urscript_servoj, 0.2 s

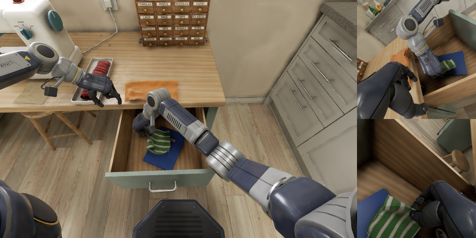R joints -23 45 -27 52 38 -76 -49, 466 144 103, 0 -19 -98, -1 98 -19, 0, tips 16 39 123, 18 54 124, 6 45 63, -10 43 56, -22 42 51. L joints 56 100 -113 72 -31 63 93, 510 270 270, 1 -5 -100, -16 99 -5, 35, tips 15 -12 124, 15 -82 125, 7 -44 74, -10 -40 66, -21 -39 59. Torso joints 427. Base. Head 0 55. Camera 106 2 744, 57 0 -82, 0 -100 0
servoj([-0.4012, 0.7901, -0.4637, 0.9059, 0.6623, -1.3260, -0.8485]) # right
rq_move(255) # right
set_thumb([0.016, 0.039, 0.123]) # right
set_index([0.018, 0.054, 0.124]) # right
set_middle([0.006, 0.045, 0.063]) # right
set_ring([-0.010, 0.043, 0.056]) # right
set_little([-0.022, 0.042, 0.051]) # right
servoj([0.9845, 1.7388, -1.9690, 1.2576, -0.5385, 1.1004, 1.6300]) # left
rq_move(161) # left
set_thumb([0.015, -0.012, 0.124]) # left
set_index([0.015, -0.082, 0.125]) # left
set_middle([0.007, -0.044, 0.074]) # left
set_ring([-0.010, -0.040, 0.066]) # left
set_little([-0.021, -0.039, 0.059]) # left
set_torso([0.427])
set_base([0.000, 0.000, 0.0000])
set_head([0.0007, 0.9609])

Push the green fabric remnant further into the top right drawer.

servoj([-0.4084, 0.7908, -0.4601, 0.8871, 0.6682, -1.3048, -0.8572]) # right
set_thumb([0.018, 0.054, 0.117]) # right
set_index([0.020, 0.038, 0.117]) # right
set_middle([0.006, 0.044, 0.063]) # right
set_ring([-0.011, 0.043, 0.056]) # right
set_little([-0.021, 0.041, 0.051]) # right
set_middle([0.007, -0.044, 0.073]) # left
set_little([-0.022, -0.039, 0.058]) # left
